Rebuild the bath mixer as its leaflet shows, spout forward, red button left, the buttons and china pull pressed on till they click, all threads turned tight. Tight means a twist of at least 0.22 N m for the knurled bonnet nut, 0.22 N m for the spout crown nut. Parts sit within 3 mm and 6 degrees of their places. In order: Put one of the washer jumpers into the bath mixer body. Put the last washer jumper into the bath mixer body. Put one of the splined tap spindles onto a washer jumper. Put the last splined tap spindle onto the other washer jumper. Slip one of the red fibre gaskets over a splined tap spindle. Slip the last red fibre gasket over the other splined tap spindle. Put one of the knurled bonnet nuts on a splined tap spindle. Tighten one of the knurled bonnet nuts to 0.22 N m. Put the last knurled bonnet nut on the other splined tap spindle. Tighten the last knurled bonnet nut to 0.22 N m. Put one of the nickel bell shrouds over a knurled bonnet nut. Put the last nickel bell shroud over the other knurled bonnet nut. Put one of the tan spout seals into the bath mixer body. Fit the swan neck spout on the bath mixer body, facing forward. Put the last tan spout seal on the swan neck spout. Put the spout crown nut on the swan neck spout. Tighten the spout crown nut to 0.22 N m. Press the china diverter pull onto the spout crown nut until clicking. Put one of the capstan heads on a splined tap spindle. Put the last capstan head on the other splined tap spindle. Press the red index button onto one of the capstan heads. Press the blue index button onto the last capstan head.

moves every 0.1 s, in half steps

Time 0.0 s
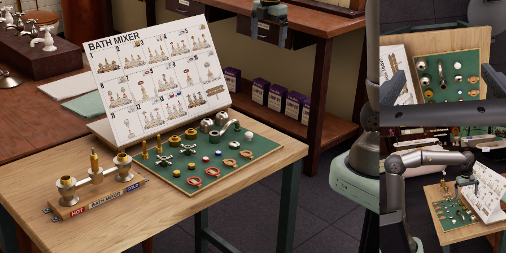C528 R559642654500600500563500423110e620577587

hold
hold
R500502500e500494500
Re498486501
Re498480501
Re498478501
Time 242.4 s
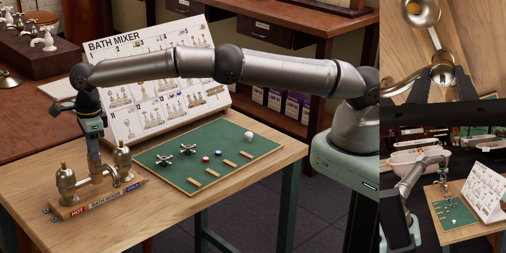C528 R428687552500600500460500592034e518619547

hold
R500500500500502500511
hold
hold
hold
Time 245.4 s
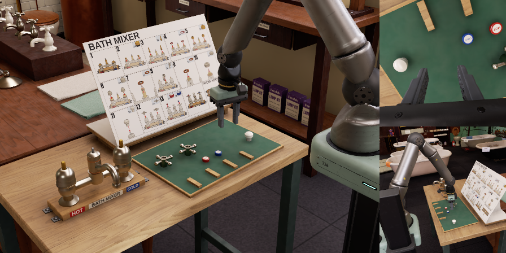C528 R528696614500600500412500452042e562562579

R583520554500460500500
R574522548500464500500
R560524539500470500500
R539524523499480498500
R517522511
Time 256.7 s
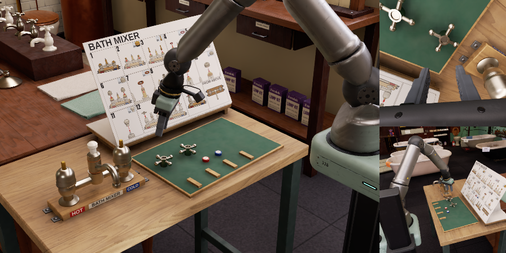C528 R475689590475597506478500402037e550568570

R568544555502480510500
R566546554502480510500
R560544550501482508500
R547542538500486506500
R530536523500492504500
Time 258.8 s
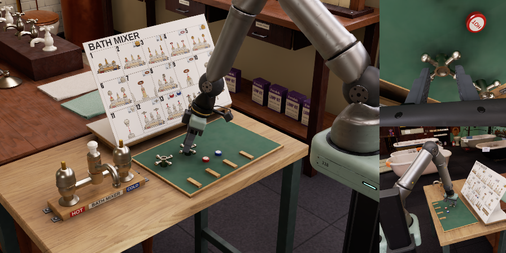C528 R491711603466594501496500400022e552575596

hold
hold
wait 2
R497482499
R491462493
R472444479
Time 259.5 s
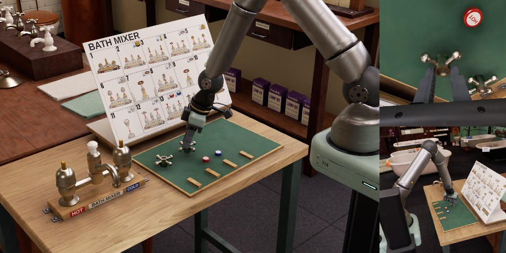C528 R490707602466594501496500400021e554573594

R454438464
R443438453500502500500
R437440447
R434442446
R435442448
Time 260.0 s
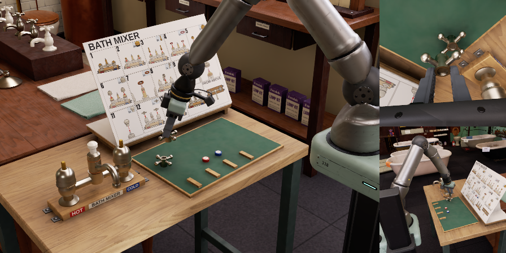C528 R474690590466594502495500400021e553567578

R437444447500502500500
R437444447
R434444446
R435448448501502502500
R432454445
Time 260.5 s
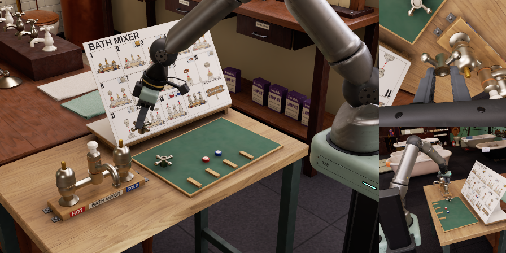C528 R456674575466594502493500400021e550567566

R428458442
R427464440500502500500
R427472440
R424482437
R422490438
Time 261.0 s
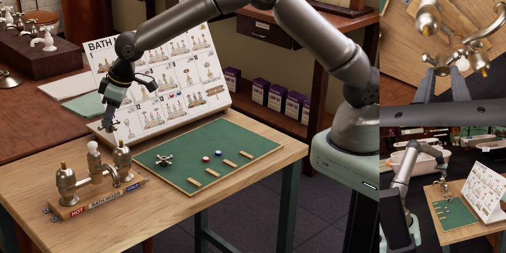C528 R436666559466594503492500400021e539577557

R422494438501502502500
R424498437
R425500439
R430502446
R444514455499502503500
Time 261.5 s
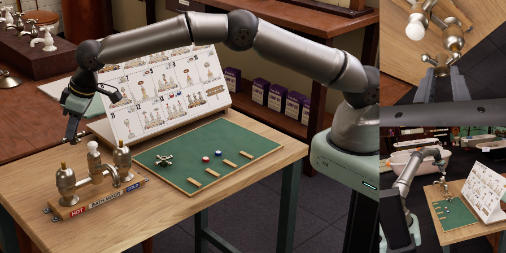C528 R415665542467594503491500400021e524601548

R460528468
R478530483
R492522495
R499512498
R500508500500500500500
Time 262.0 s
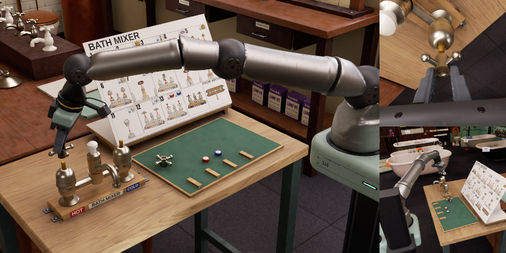C528 R409672537466594503490500401021e519615546

R500504500
R501502502
hold
hold
hold
R500502500
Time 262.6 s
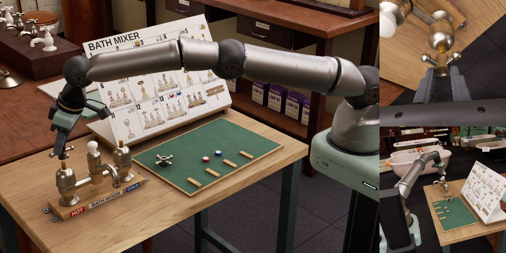C528 R409673538466594503490500401021e519615546

R500508500
R500510500500498500500
R500510500
R500510500
R500510500
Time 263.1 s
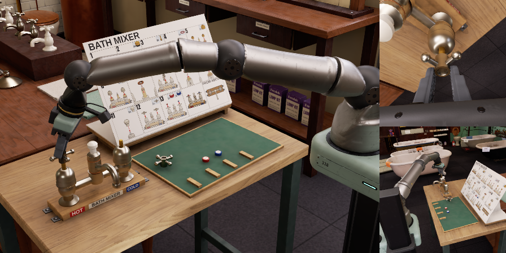C528 R409676538466594503491500400021e519616546

R500510500
R500510500
R500512500
R500510500
R500510500
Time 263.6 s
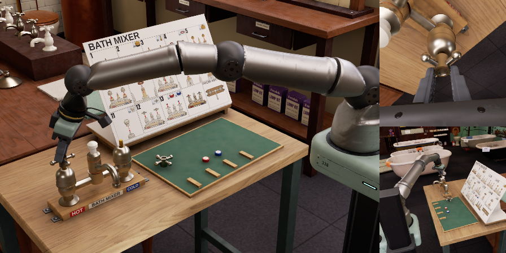C528 R409679538466594503491500400021e519617546

R502510499
R502508499
hold
hold
R500500500500500500511
hold
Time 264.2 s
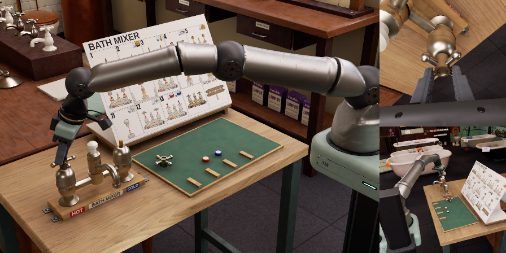C528 R409680538466594503491500400032e519617546

hold
hold
R501492502
R505474502
R521458511501502497540
R551452525500504496540
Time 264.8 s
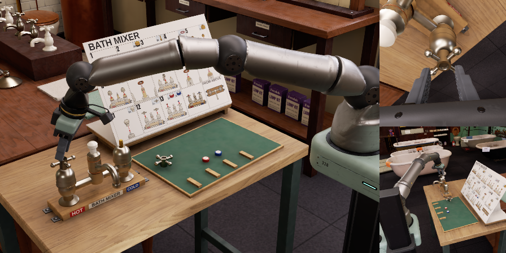C528 R411675539466594504490500400050e521611546

R572456536500506494540
R586466544499508492538
R588478545499508492500
R591482546499508492500
R591484546498508490500
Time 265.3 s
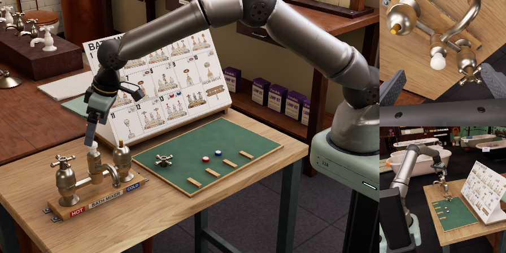C528 R435667550472596505483500401110e536581550

R589484547498508490500e554436528
R590484544499508492500
R590482544499508492500
R590482544498508490500
R589484547498508490500
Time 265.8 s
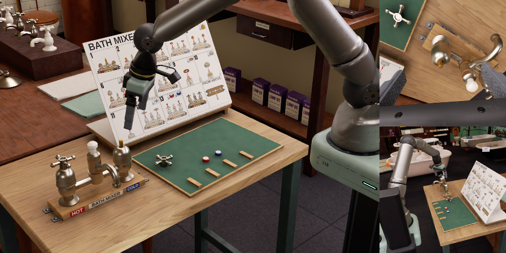C528 R460662562480598505476500403110e553565556

R589484547497508493500
R588484545497508493500
R588482545498508490500
R590482544498508490500
R591482546497508493500
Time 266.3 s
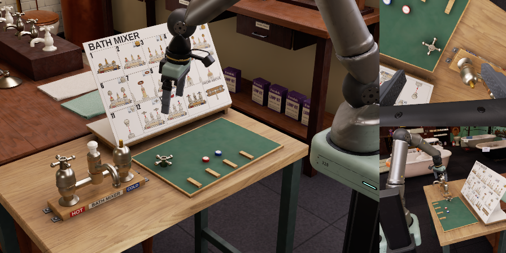C528 R485657575487599504469500405110e570554561

R591482546497508493500
R588484545498508490500
R588484545498508490500
R590482544497506493500
R591482546497508493500
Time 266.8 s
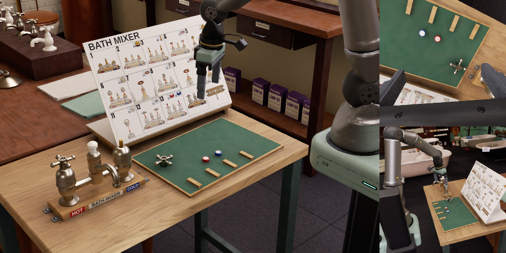C528 R511653587494600502462500407110e589548563

R585484542497508493500
R575486539497506493500
R562488532498504494500
R543490522500504496500
R524494512500502496500
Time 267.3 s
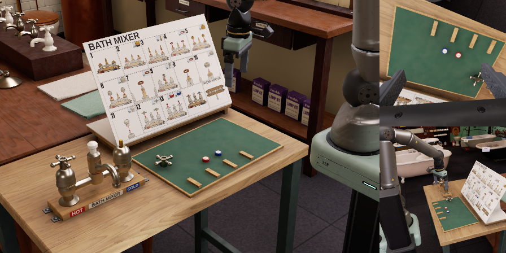C528 R530649596499600500457500410110e602546563

R508498505
R501500502
hold
hold
R486514497500498500460
R469528493500494500460
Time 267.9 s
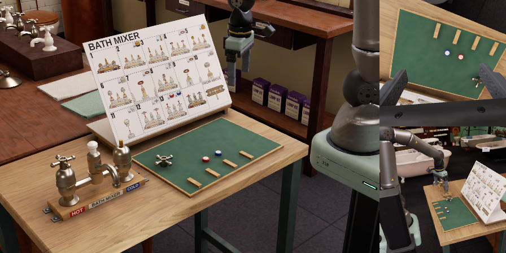C528 R530650597500600500457500410089e600546563

R449544490500490500460
R436558489500488500478
R428566487500486500500
R428568485500484500500
R428566485501484502500
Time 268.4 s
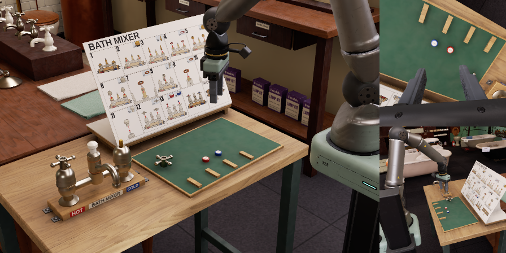C528 R513666594501600500469500405048e578551566

R425566484501486502500
R425568484501486502500e418544515
R426568486499484503500
R427566488498484501500
R426566486500486500500
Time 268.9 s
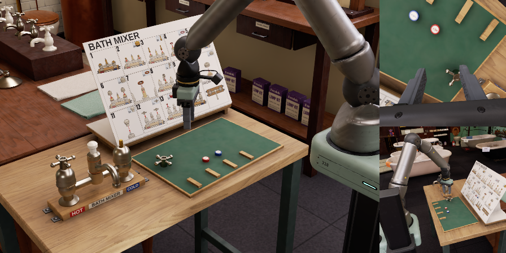C528 R492685590501600500483500401048e554564569

R427566483501486502500
R430564486501486502500
R443558490501488502500
R458550491501490502500
R479536495
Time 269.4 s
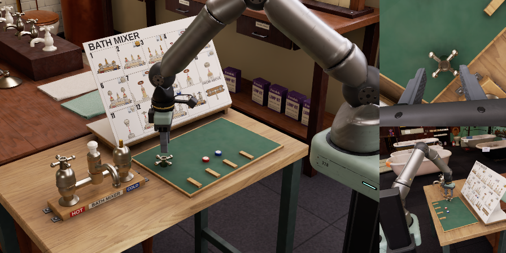C528 R475702586500600500495500400048e538580570

R494524500
R500514500
R500508500
R500504500
hold
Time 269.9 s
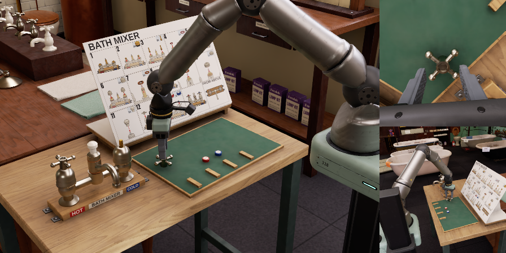C528 R474706586500600500495500400048e536583571

hold
R500510500
R500520500
R500524500
R500524500
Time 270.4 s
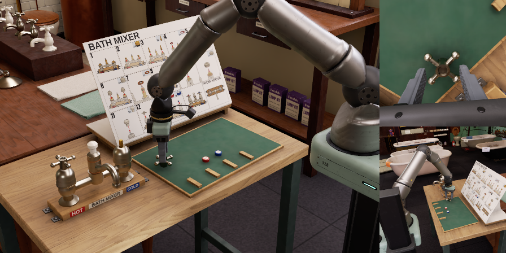C528 R474709586500600500495500400048e534585571

R500522500
R500518500
R500510500
hold
hold
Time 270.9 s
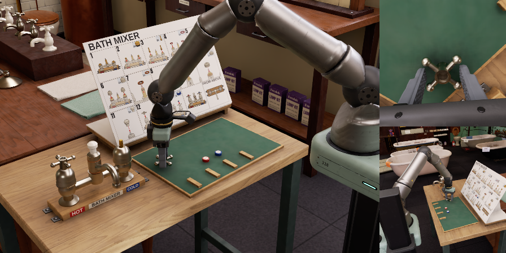C528 R474713586500600500495500400048e533587571

R501500502500500500460
R501500502500500500460
R500500500500500500460
R500500500500500500490
R500500500500500500490
R500500500500500500490
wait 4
R497480499
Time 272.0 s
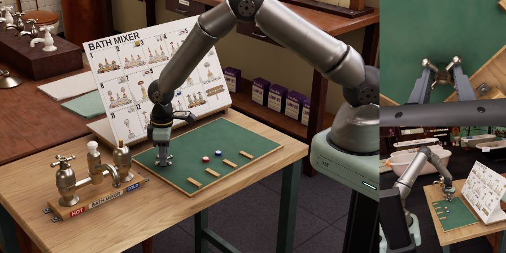C528 R474713586500600500495500400030e533587571

R493458494
R482436486500502500500
R467420476
R458414469499502498500
R453416467500502500500
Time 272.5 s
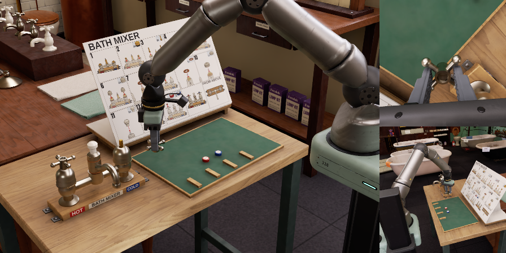C528 R468695582500600500494500400030e537581567

R451418463500502500500
R451418461500504500500
R444428460
R438440457500502500500
R442464456500502500500
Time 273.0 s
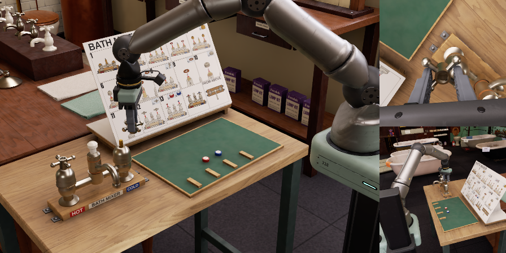C528 R452674571500600500491500400030e536582561

R451486463500504500500
R471506479
R492516495
R501514502
R501508502
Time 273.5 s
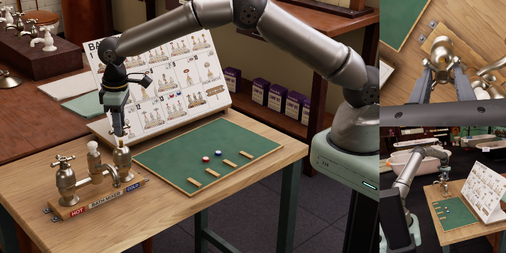C528 R446675566500600500490500401030e531588559

R500504500
hold
hold
hold
R500502500
R500506500
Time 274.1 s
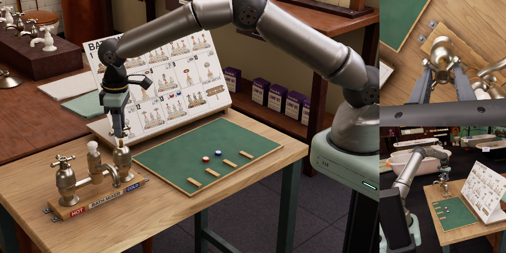C528 R446676566500600500490500401030e531588559

R500510500
R501510502
R501510502
R500510500500502500500
R502510499
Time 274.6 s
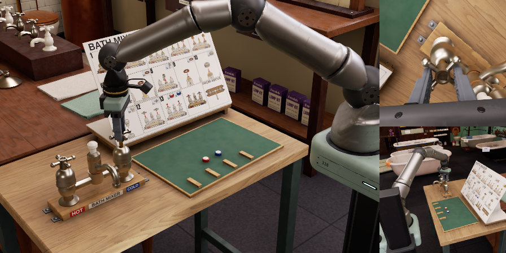C528 R446679566500600500489500401030e530589559

R502510499
R500510500
R500512500
R500510500
R500510500
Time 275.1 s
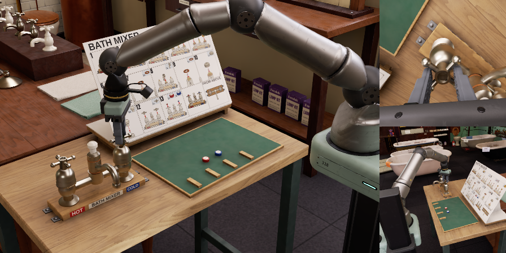C528 R446682566500600500489500401030e530590559

R500508500
R500504500
hold
hold
R500502500500500500512
hold
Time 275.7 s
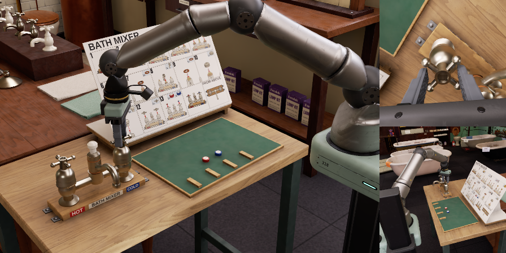C528 R446683566500600500489500401042e529591559

R500500500
hold
R500492500
R503474501
R516464507500498504496
R544468519501498508500
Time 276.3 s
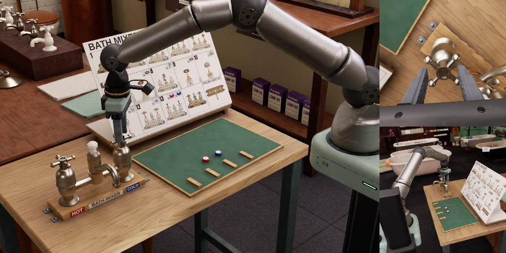C528 R447679566499600500489500401038e532587559

R570484531500498511500
R581510537501496513500
R583532537501496514500
R582542535501496513500
R580544535501496513500
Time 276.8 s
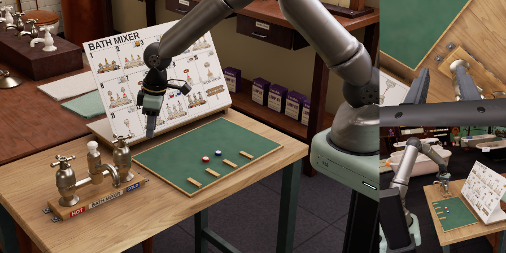C528 R469683576486599501493500400038e547569563

R580546535501496513500
R582546535501496513500
R580546535501496513500
R580546535501496513500
R580546535501496513500
